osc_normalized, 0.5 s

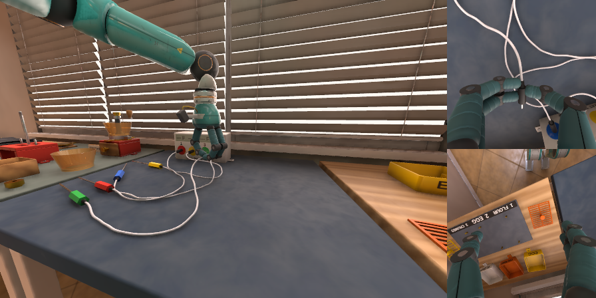R 444 -222 260, 0 0 -100, 0 100 0, 126, tips 0 -75 146, 12 74 147, -12 74 147. L 465 330 57, -1 -1 -100, 12 99 -1, 5, tips 0 13 129, 12 -8 130, -12 -10 130. Base. Head 37 12. Camera 171 56 170, 79 58 -21, 60 -80 0

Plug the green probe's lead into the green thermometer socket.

[0.000, 0.000, 0.000, 0.000, 0.000, 0.000, -1.00, 0.000, 0.000, 0.000, 0.000, 0.000, 0.000, 0.000, 0.000, 0.000, 0.241, 0.511, -0.102, 0.016, 0.003, 0.533, 1.00, 0.000, 0.000, 0.000, 0.000, 0.000, 0.000, 0.000, 0.000, 0.000, 0.000, 0.000, 0.000, 0.000, 0.000]
